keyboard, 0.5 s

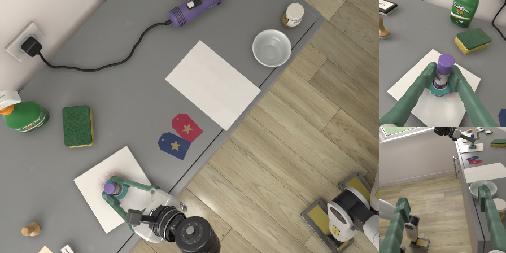R 403 858 394, -54 30 -78, -81 7 59, 124. L -163 969 4, -74 54 39, 47 0 88, 22. Camera 1832, 1 99 15, 100 -1 0

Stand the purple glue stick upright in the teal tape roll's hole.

L> f1 z39
